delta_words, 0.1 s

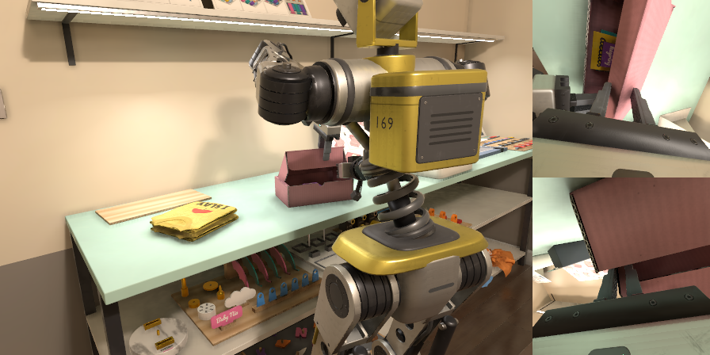R 254 294 1221, -22 24 95, -98 -5 -21, 14. L 186 231 1214, -7 97 25, -26 -26 93, 34. Base. Camera 387, -1 24 97, 100 4 0

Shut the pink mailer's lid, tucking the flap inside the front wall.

R right 0 tipaway 0 close 1 L left 2 down 3 away 1 tipaway 0 close 1 B500500500
